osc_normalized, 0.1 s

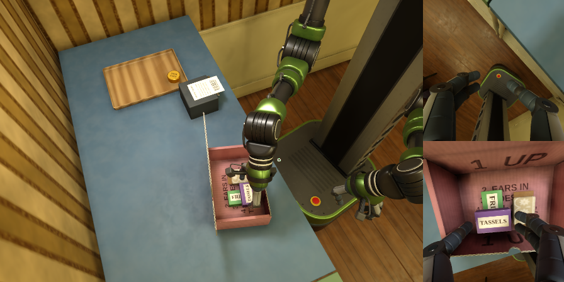R 555 75 70, 12 -7 -99, -47 -88 0, 73, tips 0 -45 145, 12 45 147, -12 45 147. L 360 278 100, -4 8 -100, 46 -88 -8, 46, tips 0 32 146, 12 -31 147, -12 -31 147. Base. Camera 814 317 921, -26 -45 -86, -83 55 -3

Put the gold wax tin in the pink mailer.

[-0.040, -0.085, 0.069, 0.000, 0.000, 0.000, -0.20, 0.000, -0.006, 0.000, 0.000, 0.000, 0.000, 0.000, 0.000, 0.000, 0.000, 0.000, 0.000, 0.000, 0.000, 0.000, 0.27, 0.000, 0.000, 0.000, 0.000, 0.000, 0.000, 0.000, 0.000, 0.000, 0.000, 0.000, 0.000]
